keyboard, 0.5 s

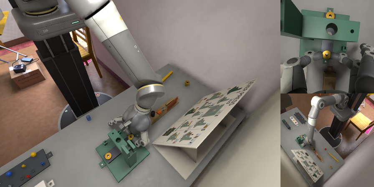R -42 623 273, -27 94 -21, -68 -4 73, 21, tips 0 -25 158, 30 107 170, 0 19 161, -30 108 170. Camera 667, 0 76 64, 100 0 0

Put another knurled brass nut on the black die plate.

> a1 f1 k2 j2 x15 index 0 1 -1 ring 0 1 -2
